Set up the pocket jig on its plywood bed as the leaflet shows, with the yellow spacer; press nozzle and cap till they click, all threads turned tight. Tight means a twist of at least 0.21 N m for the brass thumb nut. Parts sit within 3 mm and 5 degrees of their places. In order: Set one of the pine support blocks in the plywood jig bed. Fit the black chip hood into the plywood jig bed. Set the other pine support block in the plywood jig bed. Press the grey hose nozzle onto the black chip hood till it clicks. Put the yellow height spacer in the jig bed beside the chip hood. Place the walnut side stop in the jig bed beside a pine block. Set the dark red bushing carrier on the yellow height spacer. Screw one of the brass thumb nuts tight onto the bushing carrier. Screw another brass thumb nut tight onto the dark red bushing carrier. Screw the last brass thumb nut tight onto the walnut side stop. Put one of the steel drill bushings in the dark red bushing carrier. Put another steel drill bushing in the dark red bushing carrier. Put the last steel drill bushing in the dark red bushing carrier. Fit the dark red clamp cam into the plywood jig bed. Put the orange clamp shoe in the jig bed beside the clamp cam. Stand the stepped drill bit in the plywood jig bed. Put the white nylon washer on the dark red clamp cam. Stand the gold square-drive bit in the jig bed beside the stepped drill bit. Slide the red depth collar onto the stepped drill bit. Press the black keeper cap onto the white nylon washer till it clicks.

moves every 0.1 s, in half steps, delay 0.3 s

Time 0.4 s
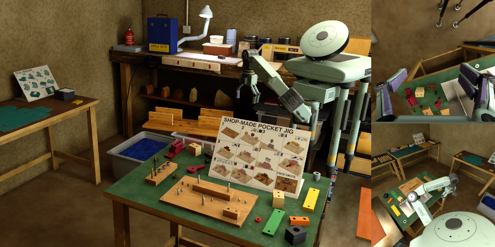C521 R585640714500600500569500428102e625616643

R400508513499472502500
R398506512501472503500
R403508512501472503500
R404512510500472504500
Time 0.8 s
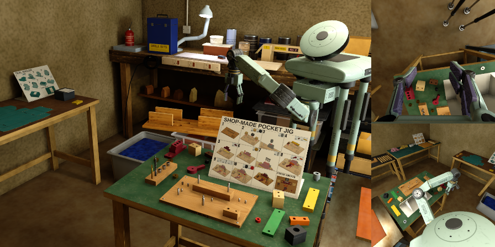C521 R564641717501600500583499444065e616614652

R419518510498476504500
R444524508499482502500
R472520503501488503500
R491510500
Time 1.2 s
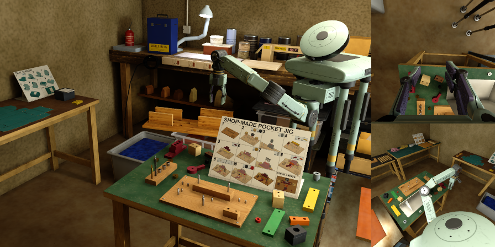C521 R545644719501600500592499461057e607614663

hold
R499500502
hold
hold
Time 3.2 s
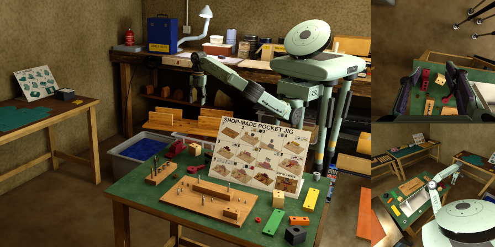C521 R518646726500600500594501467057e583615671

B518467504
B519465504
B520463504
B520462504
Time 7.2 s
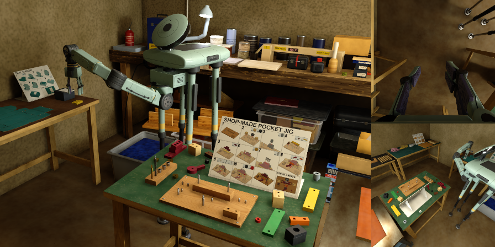C521 R333647763500600500598500480057e407615717

B511480502
B509483502
B509485502
B507486501
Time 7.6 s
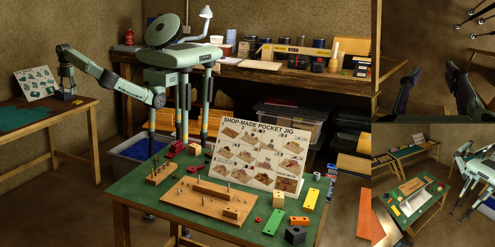C521 R325647764500600500598500480057e397615719

B506488501
B505491501
B504494501
B502496501
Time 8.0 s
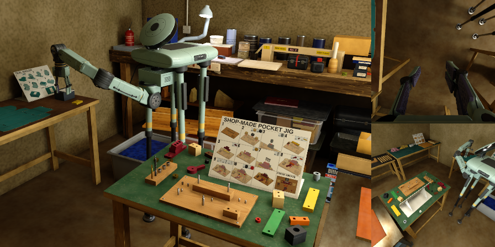C521 R318647765500600500598500481057e391615720

B501498500
hold
hold
hold
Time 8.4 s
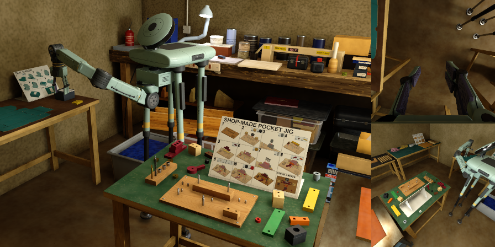C521 R316647765500600500598500481057e389615720

B501499501
B504498503
B508496505
B512493508
B516491511
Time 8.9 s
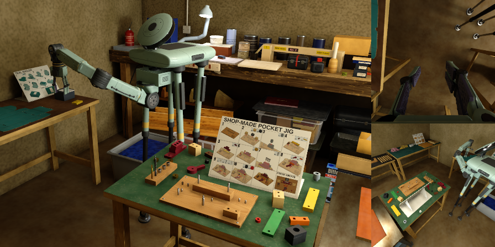C521 R316647764500600500598500481057e388615719

B521488515
B525486518
B528485520
B532483522
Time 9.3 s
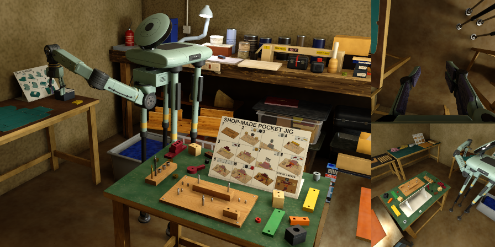C521 R309646755499600500599501485057e384615714

B535481525
B539479528
B542478529
B546476532
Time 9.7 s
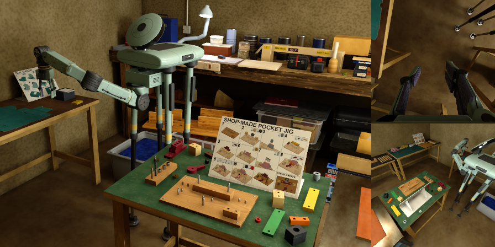C521 R299647736500600500600500492057e377615702

B549474535
B552472537
B554471538
B557470539
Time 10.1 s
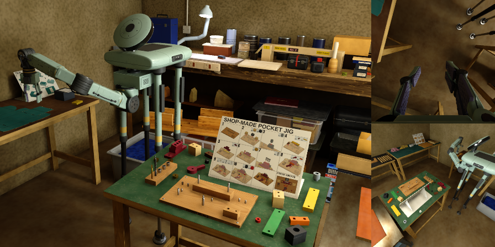C521 R286647710500600500600500502057e368615684

B560469542
B560469542
B562468543
B563468544
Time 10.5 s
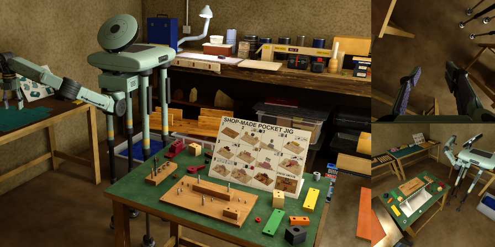C521 R275647676500600500599500514057e359615660

B565467546
B565467545
B566466546
B567465547
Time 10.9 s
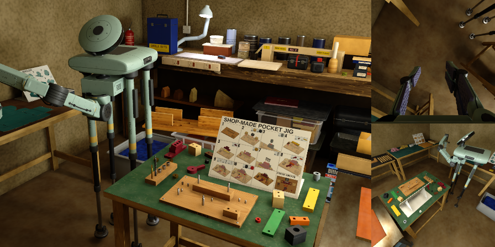C521 R267647636500600500596500528057e353615633

B568465548
B567465547
B567465547
B565467545
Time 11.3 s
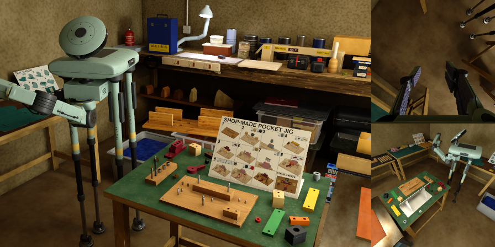C521 R264647600500600500592500539057e350616604

B565467545
B564467545
B561468543
B560469542
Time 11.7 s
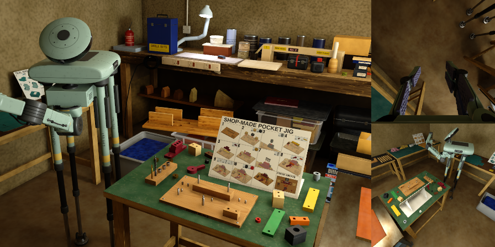C521 R267646559500600500586500552057e351615574

B558470540
B556471539
B553472538
B551473536
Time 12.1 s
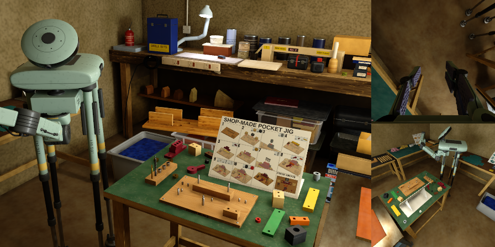C521 R276647518500600500577500563057e356616548

B548474534
B545476531
B541478529
B539480527
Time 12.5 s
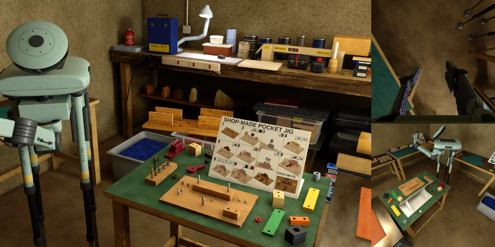C521 R285647491500600500571500570057e363616526

B534482524
B531483522
B526485519
B523487516
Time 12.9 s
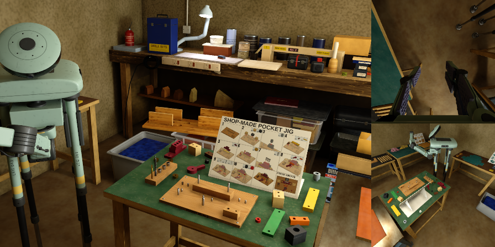C521 R296647467500600500564500577057e369616510

B519490514
B515492511
B511494508
B507496505
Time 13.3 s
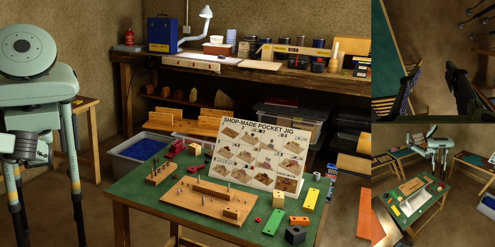C521 R302647454500600500561500580057e374616500

hold
hold
hold
B501499501
